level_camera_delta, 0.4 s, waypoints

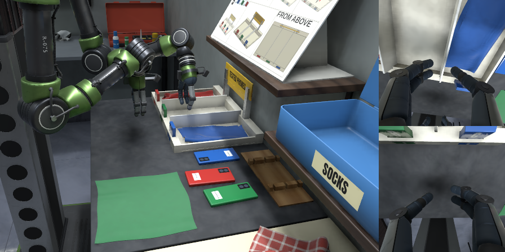R -171 518 1088, 0 100 -2, 35 -2 -94, 34, tips 0 -26 145, 12 25 147, -12 25 147. L 9 518 1156, -1 100 1, 36 1 -93, 34, tips 0 26 145, 12 -25 147, -12 -25 146. Base. Camera 625, 2 47 88, 100 -3 0

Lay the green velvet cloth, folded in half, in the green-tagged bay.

R500500502500500500499t500499500i500500500m500500500 L500500502500500500499t500500500i500500500m500500500 B493484496
